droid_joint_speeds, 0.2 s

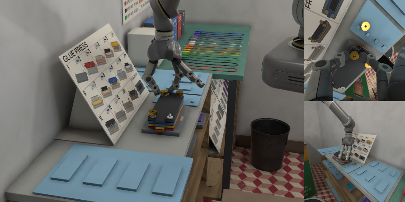R joints -52 53 -57 119 50 56 71, 524 44 78, 0 0 -100, -65 -76 0, 26, tips 0 -25 176, 30 122 160, 0 24 178, -30 124 157. Torso joints 853. Base. Camera -162 1225 616, 49 -78 -39, -85 -52 -1

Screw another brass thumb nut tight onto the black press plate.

[-0.02, 0.01, -0.02, 0.01, 0.02, 0.01, 0.08, 0.95, 0.000, 0.000, 0.000, 0.000, 0.000, 0.000, 0.000, -0.015, 0.000, 0.000, 0.000, 0.000, 0.000, 0.000, 0.000, 0.00]
